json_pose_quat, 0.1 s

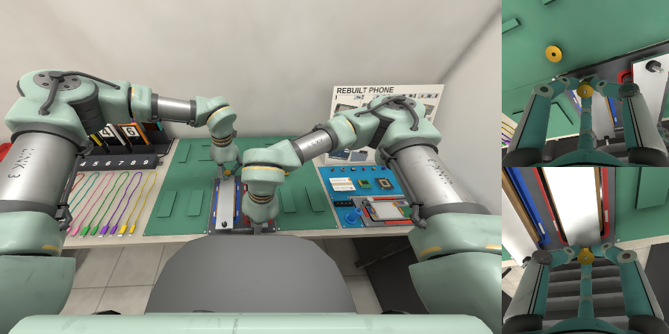R 314 -23 47, -1 0 -100, -62 -78 0, 18, tips 0 -17 146, 16 9 146, -13 9 145. L 501 86 48, 0 0 -100, 23 -97 0, 18, tips 0 17 145, 15 -10 146, -16 -7 145. Base. Head 0 48. Camera 105 0 523, 67 0 -75, 0 -100 0
{"right": {"position": [0.314, -0.023, 0.047], "rotation": [0.001, 0.944, -0.329, -0.003], "gripper": 0.018, "thumb": [0.000, -0.017, 0.146], "index": [0.016, 0.009, 0.146], "middle": [-0.013, 0.009, 0.145]}, "left": {"position": [0.501, 0.086, 0.048], "rotation": [0.002, -0.993, -0.117, 0.000], "gripper": 0.018, "thumb": [0.000, 0.017, 0.145], "index": [0.015, -0.010, 0.146], "middle": [-0.016, -0.007, 0.145]}, "base": [0.000, 0.000, 0.000], "head": [-0.001, 0.837]}

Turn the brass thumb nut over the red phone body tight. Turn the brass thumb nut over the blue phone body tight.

{"right": {"position": [0.315, -0.023, 0.048], "rotation": [0.001, 0.840, -0.543, -0.003], "gripper": 0.003, "thumb": [0.000, 0.007, 0.131], "index": [-0.013, -0.008, 0.124], "middle": [0.014, -0.009, 0.125]}, "left": {"position": [0.500, 0.087, 0.049], "rotation": [0.002, -0.996, 0.084, 0.000], "gripper": 0.004, "thumb": [0.000, 0.000, 0.137], "index": [-0.007, 0.005, 0.131], "middle": [0.008, 0.003, 0.131]}}
